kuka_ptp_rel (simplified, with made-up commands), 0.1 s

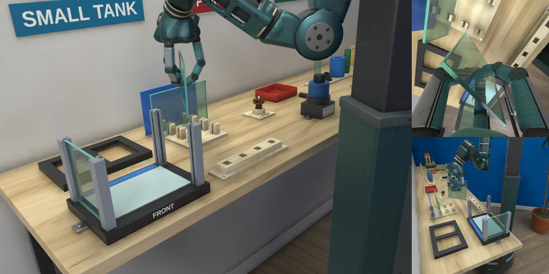R joints -77 9 117 -32 -95 -144, 227 346 1032, 6 0 -100, -88 -47 -5, 0, tips 0 -6 146, 10 6 148, -6 3 147. Torso joints 828. Base. Camera -608 411 1238, 92 -12 -38, -16 -99 -6

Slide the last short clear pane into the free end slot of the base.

PTP_REL {A1 -1.68, A2 -0.35, A3 1.37, A4 0.85, A5 0.38, A6 -2.27}
GRIP(17.2)
